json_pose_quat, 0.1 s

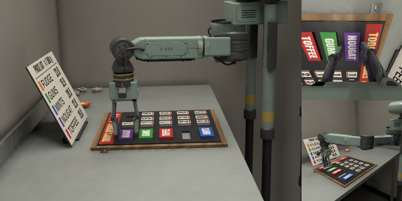R 627 438 44, 0 0 -100, 100 -6 0, 49. Base. Camera 594 1932 485, -3 -97 -23, -100 4 -4
{"arm": {"position": [0.627, 0.438, 0.044], "rotation": [0.001, -0.727, -0.686, 0.002], "gripper": 0.049}, "base": [0.000, 0.000, 0.000]}

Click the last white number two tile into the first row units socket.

{"arm": {"position": [0.627, 0.430, 0.056], "rotation": [0.001, -0.733, -0.680, 0.002]}}
